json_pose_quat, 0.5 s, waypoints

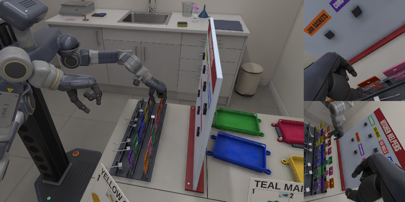R 427 -262 390, 29 0 -96, 55 82 17, 15, tips 15 25 125, 15 67 126, 6 43 75, -10 40 66, -21 39 59. L 584 104 150, 5 1 -100, -100 -8 -5, 15, tips 15 -25 124, 15 -68 126, 6 -43 74, -10 -40 66, -21 -39 60. Base. Camera 705 -726 788, -15 78 -60, 98 18 0
{"right": {"position": [0.427, -0.262, 0.390], "rotation": [0.139, 0.298, 0.943, 0.045], "gripper": 0.015, "thumb": [0.015, 0.025, 0.125], "index": [0.015, 0.067, 0.126], "middle": [0.006, 0.043, 0.075], "ring": [-0.010, 0.040, 0.066], "little": [-0.021, 0.039, 0.059]}, "left": {"position": [0.584, 0.104, 0.150], "rotation": [0.020, -0.734, 0.678, -0.015], "gripper": 0.015, "thumb": [0.015, -0.025, 0.124], "index": [0.015, -0.068, 0.126], "middle": [0.006, -0.043, 0.074], "ring": [-0.010, -0.040, 0.066], "little": [-0.021, -0.039, 0.060]}, "base": [0.000, 0.000, 0.000]}

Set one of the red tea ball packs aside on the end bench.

{"right": {"position": [0.427, -0.261, 0.391], "index": [0.015, 0.068, 0.126]}, "left": {"position": [0.586, 0.105, 0.121], "rotation": [0.021, -0.736, 0.676, -0.016]}}
